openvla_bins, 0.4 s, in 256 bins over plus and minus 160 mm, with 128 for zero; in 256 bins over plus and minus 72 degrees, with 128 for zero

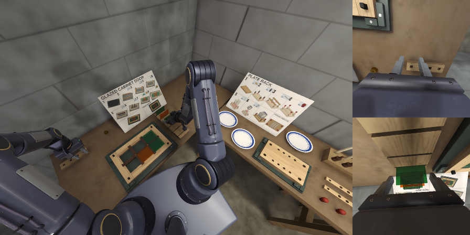R -52 0 882, -50 0 87, -71 57 -41, 98. L -563 218 697, 0 58 81, -71 57 -41, 39. Base. Camera 767, 0 -58 -81

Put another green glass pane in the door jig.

128 128 128 128 128 128 191 128 128 128 128 128 128 93 128 128 128
